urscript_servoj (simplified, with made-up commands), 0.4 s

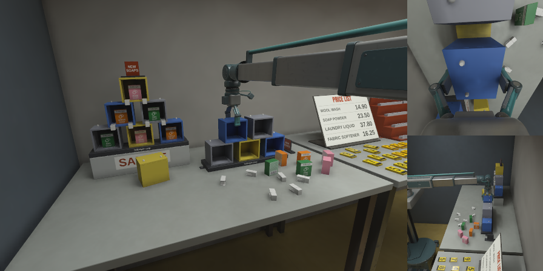R joints -3 92 188 194 0 -93 -87, 889 38 204, 0 -1 -100, -100 0 0, 85. Torso joints 706. Base. Camera 77 427 400, 92 -28 -27, -30 -95 -4
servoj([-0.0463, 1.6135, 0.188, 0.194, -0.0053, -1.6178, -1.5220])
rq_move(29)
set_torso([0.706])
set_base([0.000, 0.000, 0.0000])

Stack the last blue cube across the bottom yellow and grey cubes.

servoj([-0.0464, 1.6124, 0.188, 0.194, -0.0052, -1.6167, -1.5220])
rq_move(0)
set_base([0.000, 0.000, -0.0001])
